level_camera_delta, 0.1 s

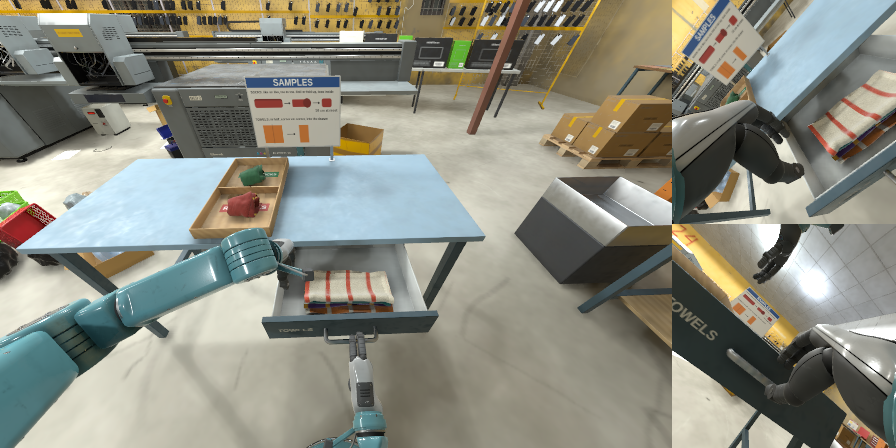R 48 620 211, -2 58 81, -1 -81 58, 38, tips 15 20 124, 21 73 125, 4 73 126. L -118 458 326, 0 100 0, 2 0 -100, 45, tips 15 -16 124, 21 -77 125, 4 -77 125. Base. Head 0 42. Camera 1381, 0 67 74, 100 0 0

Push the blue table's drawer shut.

R499504499501500500500t500500500i500500500m500500500 L500500500500500500499t500500500i501500500m500500500 E501499
